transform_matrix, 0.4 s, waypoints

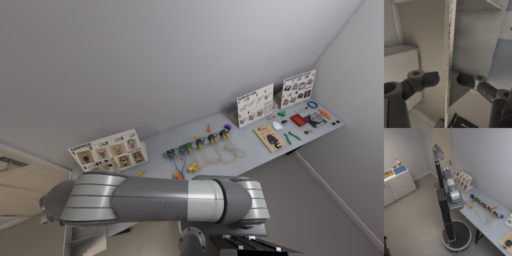R -6 792 233, -21 46 -87, 36 -79 -50, 28, tips 0 -26 158, 30 125 157, 0 25 160, -30 125 157. Base. Camera 11 160 1043, 56 2 -83, 4 -100 0
matrix: 0.909 0.362 -0.205 -0.006 0.416 -0.786 0.457 0.792 0.004 -0.501 -0.866 0.233; gripper: 0.028; thumb: 0.000 -0.026 0.158; index: 0.030 0.125 0.157; middle: 0.000 0.025 0.160; ring: -0.030 0.125 0.157
base: 0.000 0.000 0.000

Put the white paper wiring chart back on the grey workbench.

gripper: 0.017; thumb: 0.000 -0.022 0.158; middle: 0.000 0.018 0.160
